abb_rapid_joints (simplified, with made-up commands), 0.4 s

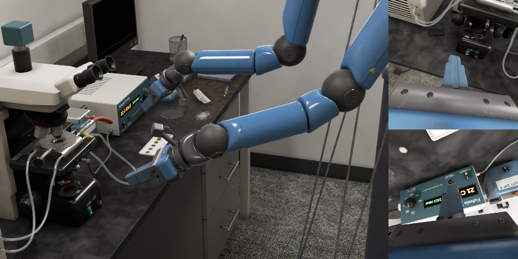R joints 36 4 84 -10 -47 23, 489 -543 104, 46 -48 -74, 79 60 10, 0. L joints -13 26 56 41 -29 130, 725 -7 173, 71 -49 -50, -58 -81 -2, 0. Torso joints 816. Camera 1102 1190 904, -37 -82 -44, -90 43 -3
T_ROB_R: MoveAbsJ [35.6,3.8,83.9,-9.9,-46.6,23.4], v10, fine, tool0;
T_ROB_R: g_MoveTo 0.0;
T_ROB_L: MoveAbsJ [-13.0,25.7,55.5,40.8,-29.4,130.4], v10, fine, tool0;
T_ROB_L: g_MoveTo 0.0;
Set_torso [816.2];

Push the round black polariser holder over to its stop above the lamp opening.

T_ROB_R: MoveAbsJ [36.4,4.0,80.9,-10.4,-40.6,15.0], v40, fine, tool0;
T_ROB_L: MoveAbsJ [-14.0,27.3,51.2,42.5,-23.3,131.6], v50, fine, tool0;
T_ROB_L: g_MoveTo 0.5;
